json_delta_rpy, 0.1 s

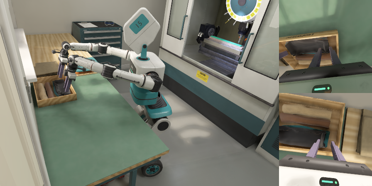R 704 -281 89, 29 8 -95, 26 -96 0, 48. L 638 -49 84, 31 -9 -95, -24 96 -17, 34. Base. Camera 472 1283 837, -26 -82 -51, -96 25 8

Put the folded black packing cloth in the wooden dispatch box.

{"right": {"position": {"x": -0.8, "y": -0.1, "z": 3.4}}, "left": {"position": {"x": -0.9, "y": -0.3, "z": 3.2}}}
